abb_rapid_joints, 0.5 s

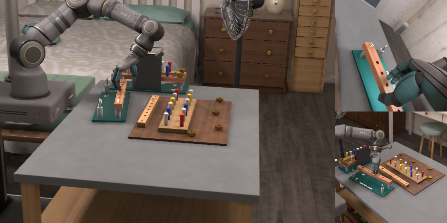R joints -43 49 -64 86 12 94 121, 433 -63 82, -2 1 -100, -81 -59 1, 32, tips 12 17 105, 18 62 106, 3 61 106. Torso joints 408. Base. Camera 834 -1861 662, -13 93 -34, 99 15 2
MoveAbsJ [-43.5,48.6,-64.4,85.9,12.5,94.2,121.4], vmax, fine, tool0;
g_MoveTo 32.0;
Set_thumb [12.5,17.1,104.5];
Set_index [18.2,61.9,105.7];
Set_middle [3.3,61.5,105.6];
Set_torso [408.3];
Set_base [0.0,0.0,0.0];

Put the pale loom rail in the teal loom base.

MoveAbsJ [-49.5,43.2,-64.1,92.4,2.7,79.7,106.4], vmax, fine, tool0;
g_MoveTo 32.3;
Set_thumb [12.6,16.3,104.5];
Set_index [18.1,62.2,105.7];
Set_middle [3.3,61.4,105.6];
Set_base [0.0,-0.1,0.0];
